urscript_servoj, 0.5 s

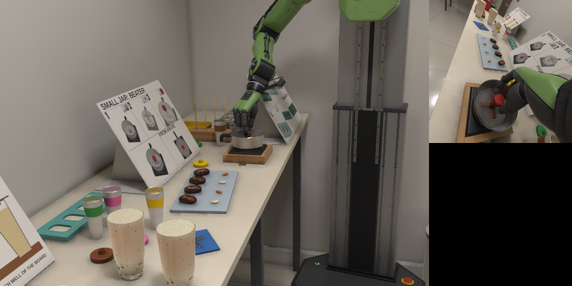R joints -41 43 119 -47 59, 282 -349 93, 0 0 -100, 93 -36 0, 9, tips 1 31 125, 29 65 125, 6 44 70, -10 41 62. Torso joints 904. Base. Camera 1714 226 510, -86 -42 -28, -43 90 -5
servoj([-0.7222, 0.7507, 2.0723, -0.8175, 1.0216])
rq_move(230)
set_thumb([0.001, 0.031, 0.125])
set_index([0.029, 0.065, 0.125])
set_middle([0.006, 0.044, 0.070])
set_ring([-0.010, 0.041, 0.062])
set_torso([0.904])
set_base([0.000, 0.000, 0.0000])

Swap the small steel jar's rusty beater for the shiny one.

rq_move(255)
set_thumb([0.017, 0.043, 0.120])
set_index([0.017, 0.052, 0.121])
set_middle([0.006, 0.044, 0.071])
set_ring([-0.010, 0.041, 0.061])
